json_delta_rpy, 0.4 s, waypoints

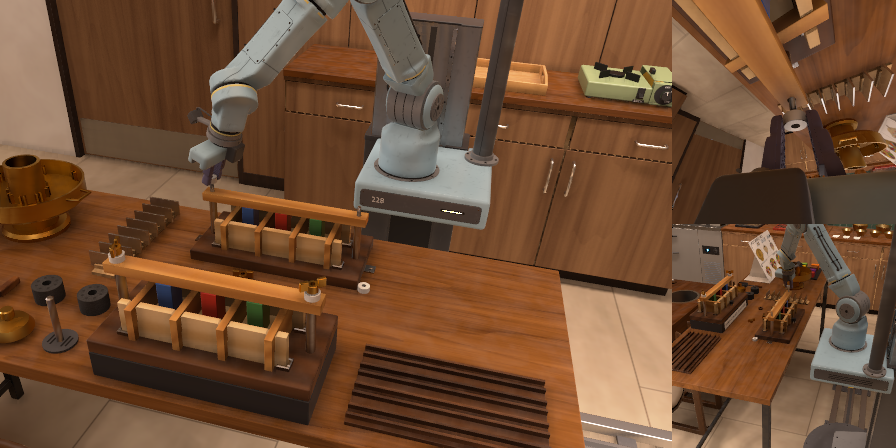R 417 -361 163, -7 -28 -96, 97 -24 0, 22. Base. Camera 1417 124 704, -84 -19 -51, -24 97 5

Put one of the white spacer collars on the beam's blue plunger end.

{"arm": {"position": {"x": 0.2, "y": 0.2, "z": -9.4}, "grip": 0.17}, "base": {"forward": 0.0, "left": 0.1, "turn_left": 0.0}}
